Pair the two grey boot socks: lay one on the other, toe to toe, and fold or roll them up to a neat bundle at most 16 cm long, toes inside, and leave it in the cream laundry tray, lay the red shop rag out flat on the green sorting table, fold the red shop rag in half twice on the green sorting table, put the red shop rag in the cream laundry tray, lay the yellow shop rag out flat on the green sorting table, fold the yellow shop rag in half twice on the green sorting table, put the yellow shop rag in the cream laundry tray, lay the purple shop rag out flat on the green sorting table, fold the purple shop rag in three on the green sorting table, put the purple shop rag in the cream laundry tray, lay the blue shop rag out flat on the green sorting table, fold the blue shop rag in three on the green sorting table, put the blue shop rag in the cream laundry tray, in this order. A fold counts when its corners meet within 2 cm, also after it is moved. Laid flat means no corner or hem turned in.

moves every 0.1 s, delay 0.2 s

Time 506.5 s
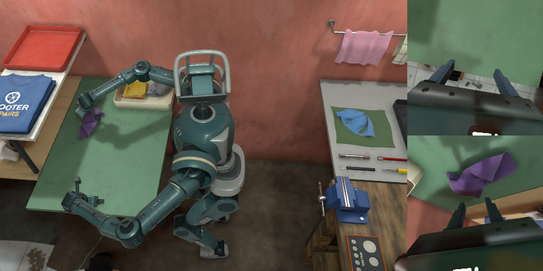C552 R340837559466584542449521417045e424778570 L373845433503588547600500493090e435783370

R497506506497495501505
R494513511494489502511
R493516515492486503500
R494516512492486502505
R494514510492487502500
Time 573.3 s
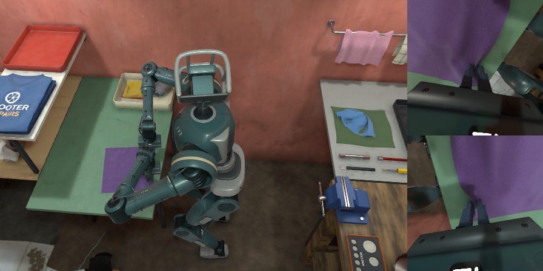C552 R427865510493600499401493490007e431791582 L432865470493600500599507510007e417797398

hold
R494503500500501502500
hold
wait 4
R492493500500501499500 L492493499500499498500
R487483500500501496500 L488484499500499496500
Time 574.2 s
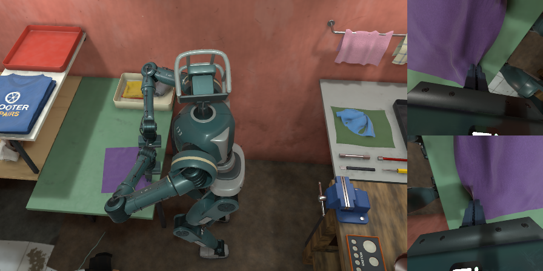C552 R427865509489599499401489490003e431791582 L431865470489599499599511509002e417797399

R487478500501500493500 L488479499501500493500
R487478500501500492500 L488479499501500492500
R484481499501500492500 L484482499501500492500
R480485498501500491500 L481486499500500491500
R477490498501500490500 L479491498501500490500
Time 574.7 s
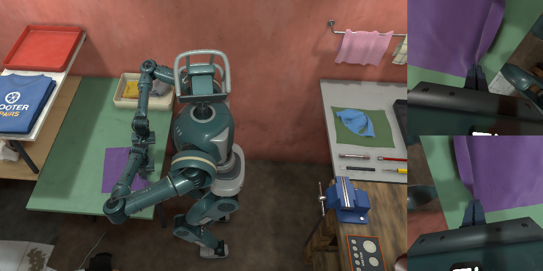C552 R421857509497600500401497490002e430786582 L425857470498600500599502510002e417792396

R475496498501500490500 L477496498501500490500
R475501498500500491500 L476501498501500491500
R476506498500500491500 L477506499501500491500
R479511498501500491500e491506481 L481511499501500491500
R483515498501500492500 L484515498500500491500
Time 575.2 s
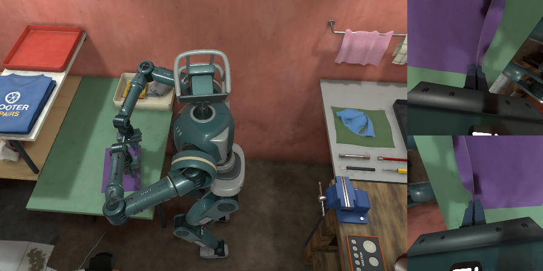C552 R409852508515599501402515490002e427785576 L414853469515599502598485510002e418791394

R487515499501500493500 L488514498500500493500
R490514500500500494500 L492513499500500494500
R494513499500500494500 L495512500501500494500e498504507
R496511499500500495500 L496511500501500495500e499504505
R498507500501500497500 L498506500500500497500
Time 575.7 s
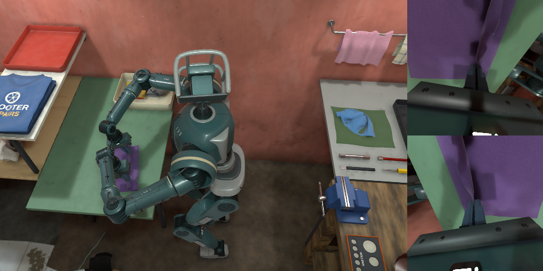C552 R400859508529596502405529491002e424790568 L406859468529596503595471509002e417795397

L500502500
R501500500500500500500
hold
R499500500500500501510 L500500500500500500510
R497500500500500504507 L498499500500500504507
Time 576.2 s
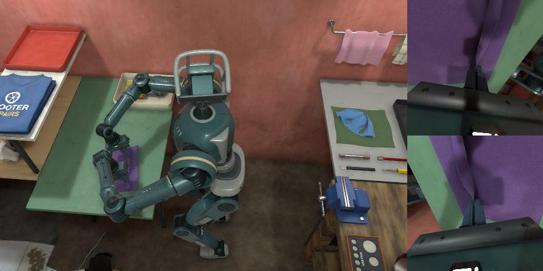C552 R400862507534594503406534491002e423792565 L405862468534594503594466509002e417796399

R496499500500500507513 L496498500500500507513
R495498500499500509500 L495498499500500509500
R495499499499500509514 L494499499499500510516
R495500500499500509500 L494500499499500510500
R495500500499500509509 L494500500499500509509
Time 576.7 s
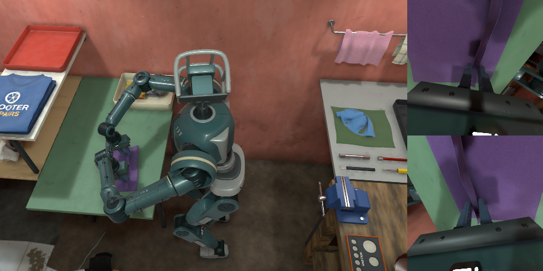C552 R398862507525597502404525490018e423791567 L404862468526597503596474509018e417795398

R494501500499500510500 L495501500499500509500
R495501500500500509500 L495501500499500509500
R497500499500500505500
R499500499 L499500500500500502500
hold
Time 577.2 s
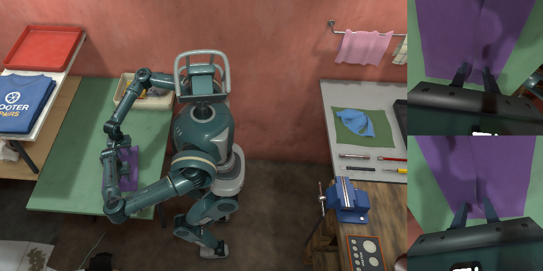C552 R395862507508600501401509490036e425789570 L401862468509600501599491510035e417793396

hold
R500502500499500505500e501497503 L500501500500500504500
R499503500499500509500 L499503500499500509500
R499503500499500511500 L499503500499500511500
R499503500499500510500 L498502500499500510500
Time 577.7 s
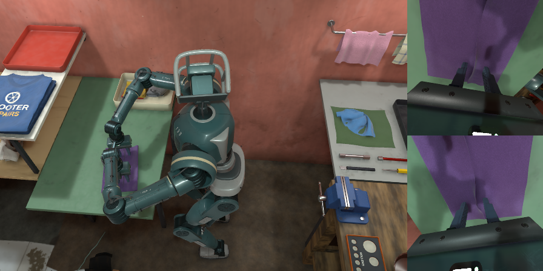C552 R395862507505600500401505490036e425789571 L400862468505600501599495510035e417793396

R497502500 L496501499500500506500
R494500500500500502500 L494501499
R490500499 L490501499
R487500498 L487501499
R485501498 L486500499
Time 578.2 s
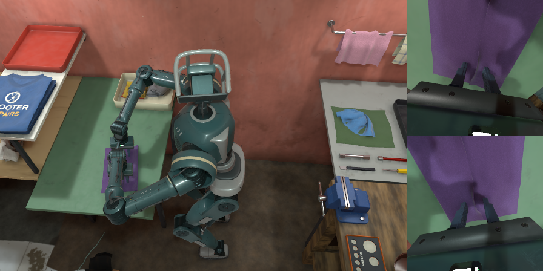C552 R393863507491600499401491490036e426788574 L399863468491600500599509510035e418793395

R484501498 L485500498
R485500499 L484500499
R485499499 L485499499e497495505
R486494499500500498500 L487494499500500498500e497495505
R487488499500500495500 L487489499500500495500e498495503
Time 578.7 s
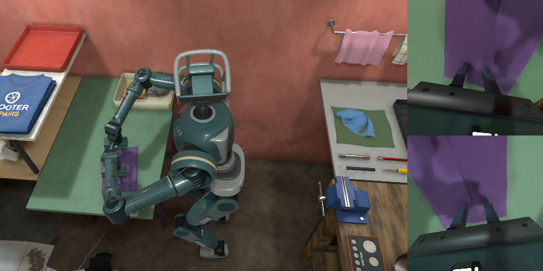C552 R386864506491600499401491490036e424789570 L391863467491600500599509510035e417793396

R488483499500500494500 L488484499501500494500e498494503
R488481499501500495500 L488481499501500495500e497492505
R489482499501500497500 L489481499500500497500e498492503
R490483499 L491484499e498492503
R491485499 L492486499
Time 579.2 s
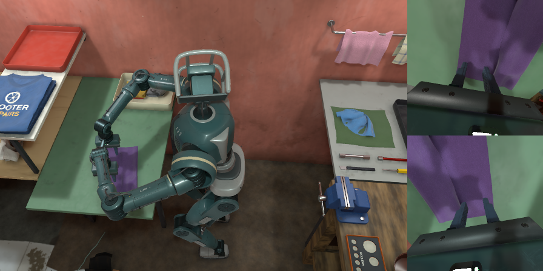C552 R379857506499600500400499490036e422787565 L384857466499600500600501510035e416789398

R492487499 L492486500
R495492500 L495492500
hold
R500500500
hold
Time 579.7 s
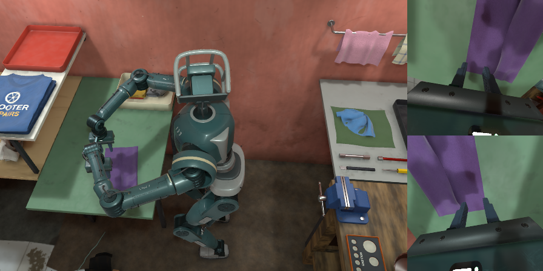C552 R374850505500600500400500490036e421784562 L380850466500600500600500510035e415786400

R500503500 L500502500
R497515503500500499500 L496514500500500499500
R494528506500500498500e498512493 L492527500500500498500
R493530506500500497500 L492530500500500497500
R495525504 L494524500
R497517502500500499500 L497517500501500499500
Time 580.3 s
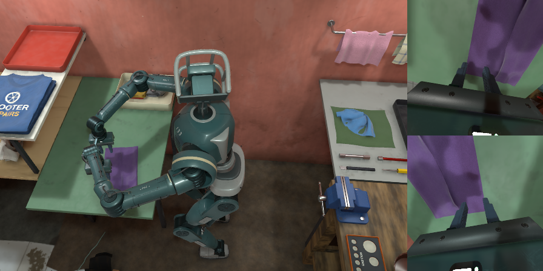C552 R373856506501600500400501490036e421786561 L378856466501600500600499510035e415789401

R499513501 L499513500
R500508500 L500508500500500499500
R501505500500500500496 L500505500500500500496
R501503500 L502502500500500500500
R503503500500500499494 L503502500500500499491
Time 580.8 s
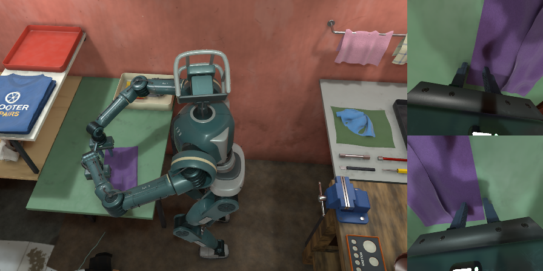C552 R372865507504600500401504490036e421791558 L377865466504600501599496510035e415794404

R505503500 L504502500
R506503501500500498494 L504502500500500499494
R506503501 L505502500500500498500
R505503501501500498495 L504501500500500498495
R505503501501500497500 L505502500500500498500
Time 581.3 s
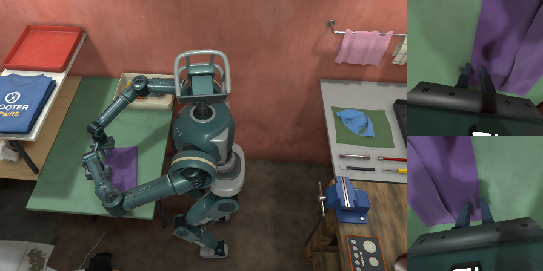C552 R373865507504600500401504490021e421791559 L378865466504600501599496510020e415794403

R505503500500500497494 L505502500500500498494
R506503500500500497500 L505502500500500497500
R506503501501500497497 L504502501500500497497
R506503501501500496500 L505502501500500496500
R505503501500500495500 L504502500500500496495
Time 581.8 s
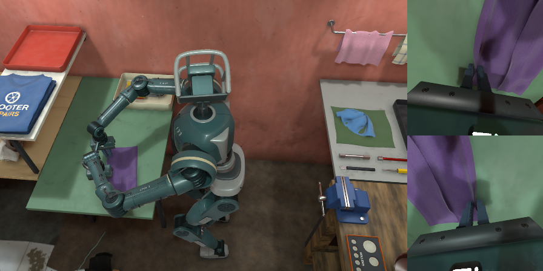C552 R374865508506600500401506491011e421792559 L379865466507600501599493510010e415794403

R504503500500500496495
L503502500500500498500
hold
L502502500
hold
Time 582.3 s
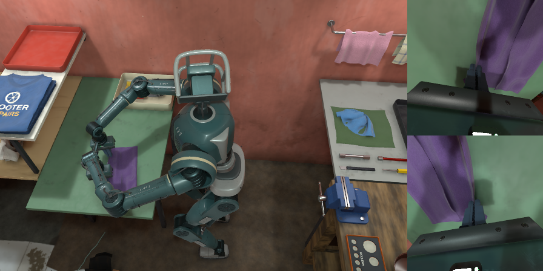C552 R375865508510599501401510491002e421792558 L380865466511599501599489510002e415795404

hold
R510488501500500503500 L509487501499500504500e501487491
R518474502500500507500 L516472501499500508500
R522467503499500512500 L521466502499500512500
R526474503499500512500e512479534 L526474503499500512500
R530485503499500512500e513483531 L530484503499500513500
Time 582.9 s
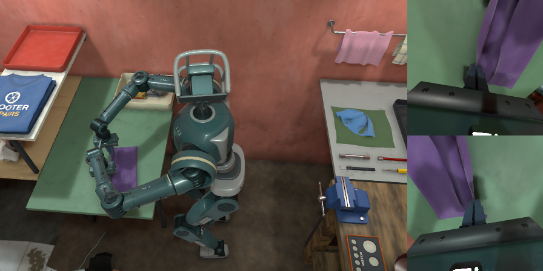C552 R380858508503600500400503491002e422788564 L385857466503600500599497510002e415790400

R532495503499500513500 L532494503499500513500
R531507503499500513500 L532506503499500513500
R528515502499500513500 L528516502498500513500
R522522501499500512500 L522523502498500513500
R515523501499500512500 L516524502499500512500
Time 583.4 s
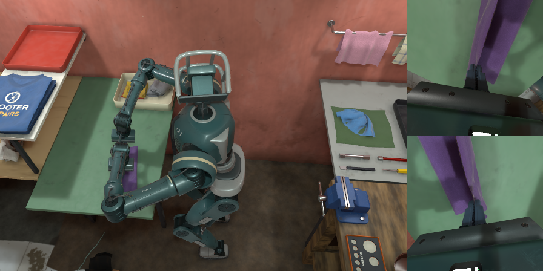C552 R395854510479598498403479491002e428782579 L401854468479598498597521510002e417787395

R508516500499499507500 L508516501500500507500
R503505500499499503500
hold
L500500500
hold
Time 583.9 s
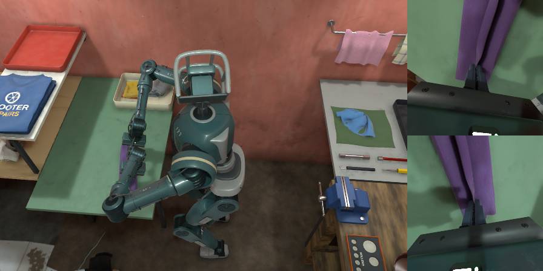C552 R401862510466594496407466491002e431787583 L407861469466594497594534509002e417792398

R500500500500500499510 L500500500500500500510
R502500500501500496507 L502500500500500497507
R505500501501500493510 L504499500500500493509
R507500501501500491500 L505499500501500491500
R507500501501500491515 L505499500501500490517
R506500500501500491500 L506500501501500490500
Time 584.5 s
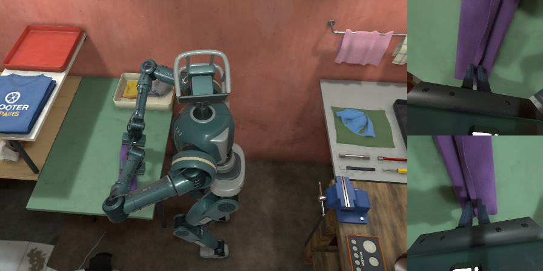C552 R402862510471596497405471490012e430787582 L408861469471596497595529509010e417792397

R505500500501500490524 L506501501501500491509e500496499
R505500500501500490500 L505501500501500491500e500496500
R505501501501500491500 L505500500501500491500e501500498
R504501501
R501500500500500498500 L501500500500500498500
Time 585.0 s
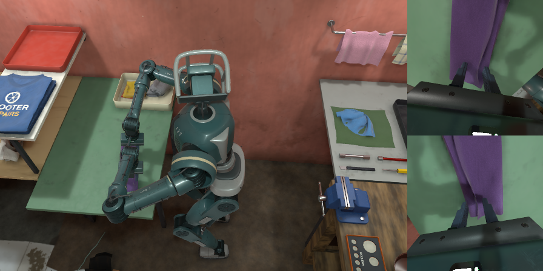C552 R405861511488599499401488490037e430786581 L410861469488599499599512510035e417791396

hold
hold
R499501500500500495500 L499502500501500495500
R498502500501500490500 L498503500501500489500
R498503499501500487500 L498503500501500487500
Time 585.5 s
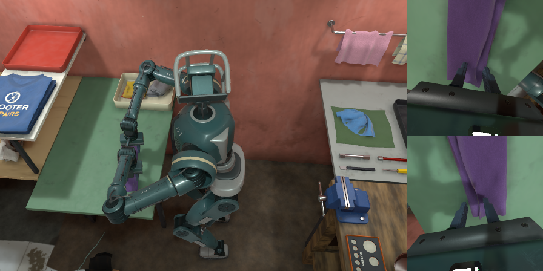C552 R406862511493600499401493490036e429786580 L411861469493600499599507510035e417791395

R499502499501500488500 L499502500501501488500
R501501500501500492500 L501501500501501492500
R503501500501500495500 L503501500500500495500
R506501501 L506500500
R508500502 L508500501
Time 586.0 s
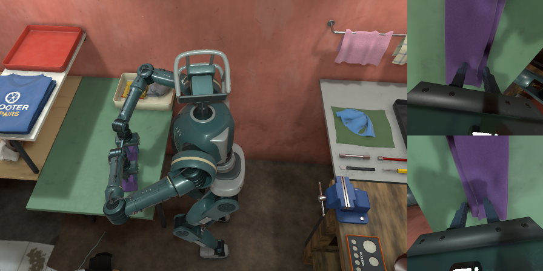C552 R405863511512599501401512490036e427788576 L411862469512599501599488509035e418793396

R511500502e502497504 L511500501
R513500501e502497504 L514500501
R514500501e503498506 L514500501
R514500501e503498506 L514501501
R513500501 L512501501
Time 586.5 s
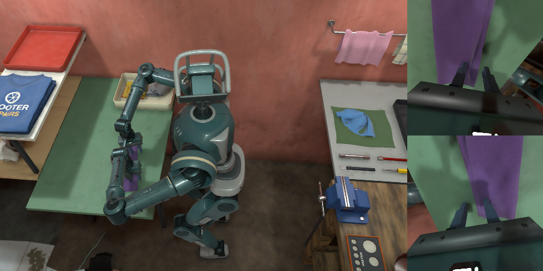C552 R410863511514599501401514490036e428788578 L416862469514599501599486509035e418794395

R511500501 L511500501
R508497501500500501500 L508497501500500502500
R506493501499500503500 L506493501500500503500
R504485500499500505500 L504485500500500504500
R503480500500500505500 L503480500500500505500
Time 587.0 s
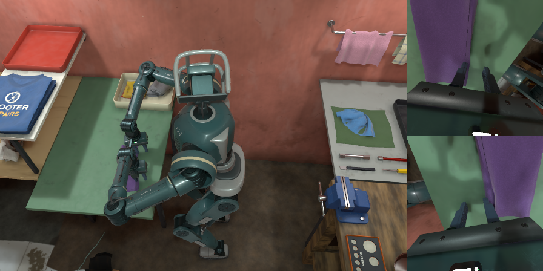C552 R417863512513599501401513491036e429787580 L422862470513599501599487510035e418794395

R502485500500500503500 L502486500
hold
R500500501
hold
R500500500500501500500 L500499500500499500500
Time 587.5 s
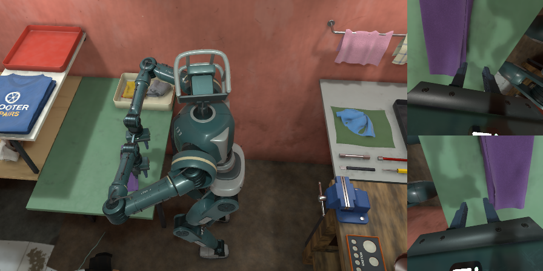C552 R418856512507600500401507490036e430783582 L423856470507600501599493510035e418791395

R496498501500507501500 L497498498500493501500
R492497503501513501500 L493497495499487501500
R490497503501516501500 L492497494499484501500
R490497503500516502500 L492497494499483502500e502495494
R491497503500516502500 L492497494499484502500
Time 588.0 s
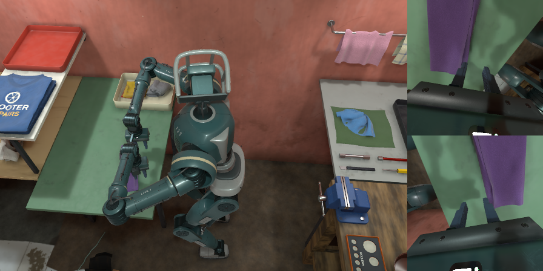C552 R416855513506600500400506500036e431783583 L422855469506600501598494519035e418791394

R491497503501516502503 L492496494499484501503
R491497503501516501500 L493497494500483501500
R491497503500516501500 L493498494500483501500
R492498503500517502500 L493498495499484502500
R492499503501517502500e500495501 L493498495499484502500
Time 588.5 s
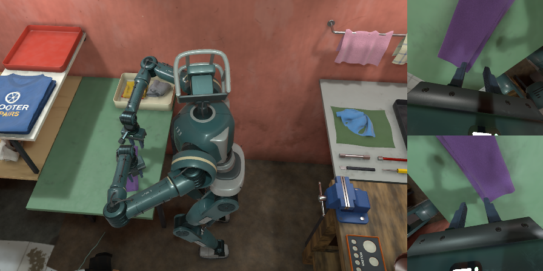C552 R411854514503600500405503530039e431783584 L418853466503600501588496548038e420789391

R492499502501516501500 L494498495499484501500
R492498502500516501500 L494499495500484501500
R493499502500516501500 L494499496500484501500
R493500503500516501500 L494500496500484501500e502497495
R493500502500515500500 L494500496500483500500
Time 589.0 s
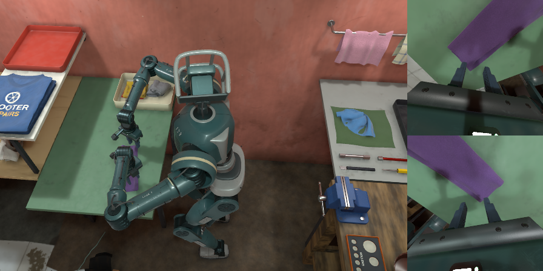C552 R407853515501600500418501557039e432782584 L414852463501600501569499572038e421789388

R494500502499515500503 L494500495501483500503
R494500502499516500500 L495501495501484500500
R494500502499516500500 L495500496501484500500
R494500502499516499500 L495500497501484499500
R494500502499515499500 L496500496501484499500
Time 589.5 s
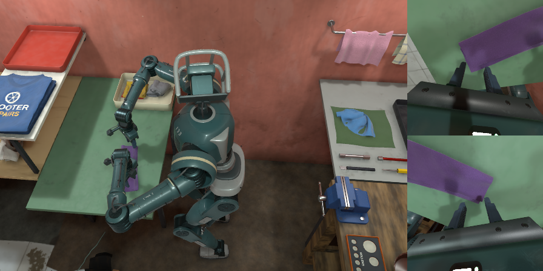C552 R404853517500600499438501579042e432782585 L411852461500600502544499590041e422789386

R494500502499515500500 L496500496501484500500
R495501502499516500500 L496500496501483500500
R495501502499516500500 L496501497502483500500
R495500501499515499500 L496501497502484500500
R495500501499515499500 L496500497501484500500
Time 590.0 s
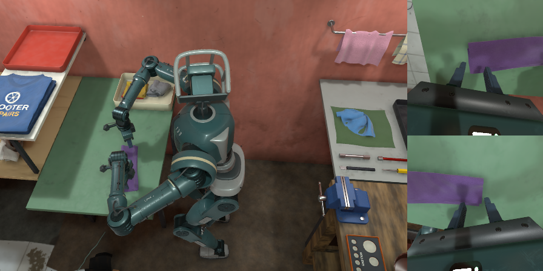C552 R400853518501600497464503593042e432783586 L409852459500600503515497599041e424790383

R496501501499515500500e501498501 L496500497501485500500e502499497
R498501501499510500500 L498501499501490500500e501497498
hold
L500500500
hold
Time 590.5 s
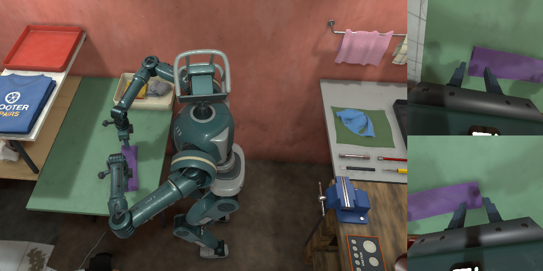C552 R398853518501600494488506599042e433783586 L407853457499600506488494599041e425790381

R500502500 L500502500
R500513500 L500513501
R500525500 L500525501
R500526500 L500526501
R500520500 L500520501
